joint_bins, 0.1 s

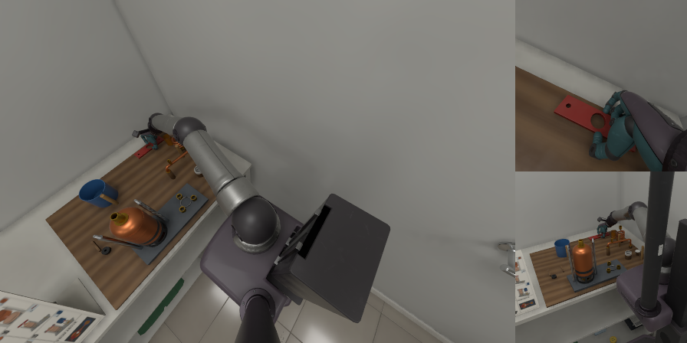R joints 17 86 19 31 13 32 -25, 823 -63 768, 0 29 -96, 100 0 1, 23, tips 17 20 107, 16 74 107, 6 44 64, -10 41 58, -21 40 52. Torso joints 677. Base. Camera -17 98 1547, 30 -42 -86, -81 -58 0

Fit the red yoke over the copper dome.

129 123 128 134 128 127 129 22 128 128 128 128 128 128 128 129 127 127 129 127 128 128 128 128 128 128 128
